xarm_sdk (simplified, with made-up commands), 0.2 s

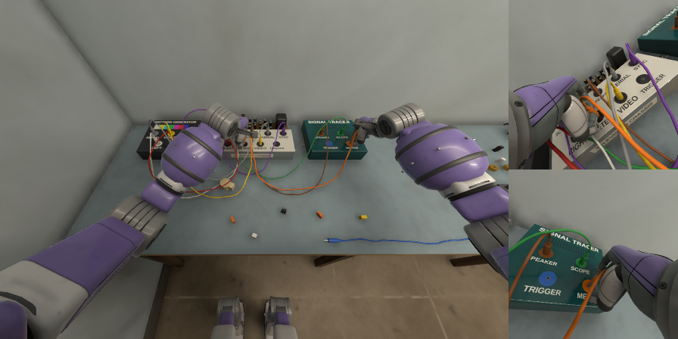R 604 -369 863, 7 4 -100, 94 -33 5, 0, tips 17 36 106, 18 57 109, 7 45 63, -10 43 56. L 602 42 863, 7 -4 -100, -98 17 -8, 1, tips 17 -36 106, 19 -57 108, 7 -46 63, -10 -43 56. Base. Head 0 55. Camera 150 0 1324, 57 0 -82, 0 -100 0
right.set_servo_cartesian([603.7, -369.3, 863.4, 176.9, -3.5, 70.9])
right.set_gripper_position(1)
right.move_thumb(17.5, 36.0, 106.4)
right.move_index(18.3, 57.5, 108.7)
right.move_middle(6.7, 44.7, 62.7)
right.move_ring(-10.2, 43.2, 56.0)
left.set_servo_cartesian([602.2, 42.1, 862.9, -175.4, -1.4, -100.1])
left.set_gripper_position(7)
left.move_thumb(17.0, -35.6, 106.1)
left.move_index(18.8, -57.3, 108.3)
left.move_middle(6.6, -45.6, 62.8)
left.move_ring(-10.4, -43.0, 56.1)
base.move(0.0, 0.0, 0.0)
head.move(0.1, 55.0)

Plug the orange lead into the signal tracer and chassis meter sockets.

right.set_servo_cartesian([603.4, -369.6, 862.7, 176.9, -3.4, 70.9])
right.set_gripper_position(4)
right.move_thumb(20.5, 56.5, 92.9)
right.move_index(23.4, 37.0, 94.2)
right.move_middle(6.7, 44.3, 63.3)
right.move_ring(-10.2, 43.1, 55.8)
left.set_servo_cartesian([602.1, 42.2, 862.0, -175.5, -1.3, -100.0])
left.set_gripper_position(0)
left.move_thumb(21.0, -59.1, 89.6)
left.move_index(23.8, -34.7, 90.8)
left.move_middle(6.6, -45.5, 62.9)
left.move_ring(-10.4, -43.0, 56.2)
base.move(0.0, -0.1, 0.0)
